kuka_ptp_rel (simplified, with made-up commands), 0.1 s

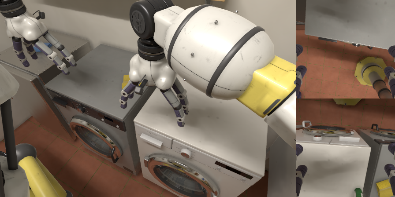R joints 122 -2 -88 79 120 -96 -27, 549 158 202, 0 0 -100, -34 94 0, 202, tips 29 -117 235, 29 116 235, -29 116 235, -29 -116 235. L joints 29 119 -3 111 -58 101 -48, 404 701 242, 8 3 -100, 41 -91 1, 202, tips 29 117 235, 29 -117 235, -29 -117 235, -29 117 235. Torso joints 439. Camera 230 -129 704, 49 48 -73, 67 -74 -4

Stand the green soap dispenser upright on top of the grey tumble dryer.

L: PTP_REL {A1 2.28, A2 -1.70, A3 -1.54, A4 1.17, A5 -1.69, A6 0.20, A7 0.99}
